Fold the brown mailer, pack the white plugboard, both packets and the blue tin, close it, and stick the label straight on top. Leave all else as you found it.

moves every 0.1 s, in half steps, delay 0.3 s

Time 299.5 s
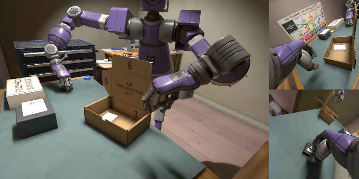C523 R407596464500600500573500432042t515515625i524572625m506572626r490540566e410499528 L522557349480597514597518514025t515473624i524433625m506432625r490460566e589541402

R500472500m500492498r500500497
R500452500
R500444500t501515498r500501497
R500460500
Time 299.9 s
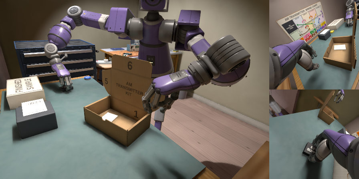C523 R407593464500600500573500432039t515517624i524570625m506571625r490540562e410497528 L522557349480597514597518514025t515473624i524433625m506432625r490460566e589541402

R502486499
Rr500501497
hold
R498500501
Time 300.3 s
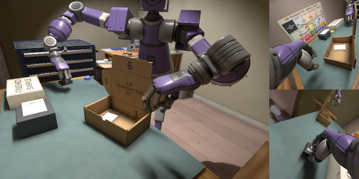C523 R407585464500600500573500432039t515517624i524570625m506571626r490541559e412493530 L522557349480597514597518514025t515473624i524433625m506432625r490460566e589541402

hold
R512480485500498500500
R534446457500494500500
R555434429500490500500
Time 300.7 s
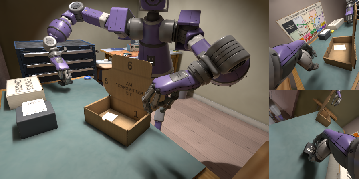C523 R407585464500600500573500432039t515517624i524570625m506571626r490542556e412493530 L522557349480597514597518514025t515473624i524433625m506432625r490460566e589541402

R570452413500488500500e484518468
R574476408500488500500
R565490420499490498500
R556494428499490498500
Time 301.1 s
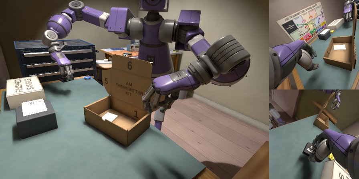C523 R417574451499600500577500436039t515517624i524570625m506571626r490542556e411493526 L522557349480597514597518514025t515473624i524433625m506432625r490460566e589541402

R555494429499490498500e491682460
R556494424499492498500
R563492412498492501500
R573494406498490501500
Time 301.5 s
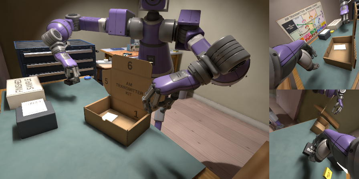C523 R429573436500600501582500443039t515517624i524570625m506571626r490542556e407518519 L522557349480597514597518514025t515473624i524433625m506432625r490460566e589541402

R583494400498486501500
R590496400500486500500
R593498407500490500500
R601504416500494500500
